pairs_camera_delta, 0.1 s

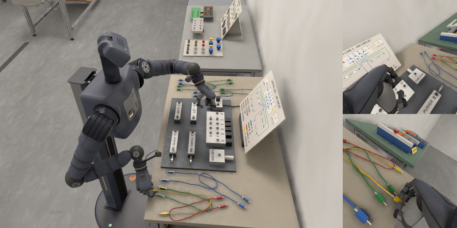R -94 391 1448, 25 71 66, 10 65 -75, 2, tips 18 34 106, 19 58 108, 7 45 64, -10 43 58, -21 42 52. L 179 -23 1543, -12 91 40, -89 -27 36, 11, tips 17 -28 106, 18 -66 108, 6 -44 74, -10 -40 66, -21 -39 60. Base. Camera 1250, -4 -75 -66

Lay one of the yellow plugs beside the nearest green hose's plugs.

R: position x=+0 y=+2 z=+1 grip=-2 thumb thumb_x=+0 thumb_y=+4 thumb_z=-2 index index_x=+0 index_y=-3 index_z=-1 middle middle_x=+0 middle_y=+0 middle_z=+0 ring ring_x=+0 ring_y=+0 ring_z=+0 little little_x=+0 little_y=+0 little_z=+0 | L: grip=+1 thumb thumb_x=+0 thumb_y=+1 thumb_z=+0 index index_x=+0 index_y=+0 index_z=+0 middle middle_x=+0 middle_y=+0 middle_z=+1 ring ring_x=+0 ring_y=+0 ring_z=+0 little little_x=+0 little_y=+0 little_z=+1 | base forward=+0 left=+0 turn_left=+0.0
